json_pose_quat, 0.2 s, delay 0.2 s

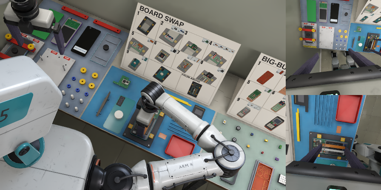R 351 -284 891, 0 0 -100, -97 24 0, 96. L 428 105 1168, 0 0 -100, 0 -100 0, 128. Base. Camera -85 -278 2031, 43 2 -90, 20 -98 7
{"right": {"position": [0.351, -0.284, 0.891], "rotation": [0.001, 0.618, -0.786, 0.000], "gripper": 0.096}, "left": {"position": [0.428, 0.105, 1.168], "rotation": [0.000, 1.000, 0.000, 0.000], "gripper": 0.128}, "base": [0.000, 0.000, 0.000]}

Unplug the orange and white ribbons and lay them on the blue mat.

{"right": {"position": [0.368, -0.208, 0.908], "gripper": 0.087}}
